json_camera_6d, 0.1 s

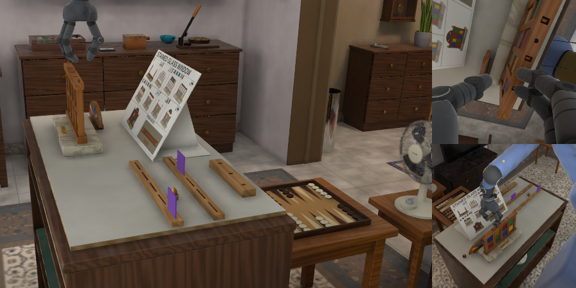R -442 -291 1735, -6 95 31, -80 15 -59, 36, tips 0 -30 176, 15 28 178, -15 28 179. Base. Camera 610, 4 -94 -34
{"arm": {"position": [-0.442, -0.291, 1.735], "rotation": [0.602, 0.284, -0.747, -0.797, 0.147, -0.586], "gripper": 0.036, "thumb": [0.000, -0.030, 0.176], "index": [0.015, 0.028, 0.178], "middle": [-0.015, 0.028, 0.179]}, "base": [0.000, 0.000, 0.000]}

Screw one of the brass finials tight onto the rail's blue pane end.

{"arm": {"position": [-0.434, -0.301, 1.765], "rotation": [0.719, 0.257, -0.646, -0.693, 0.197, -0.693], "gripper": 0.036, "thumb": [0.000, -0.030, 0.176], "index": [0.015, 0.028, 0.178], "middle": [-0.015, 0.028, 0.178]}, "base": [0.000, 0.000, 0.000]}
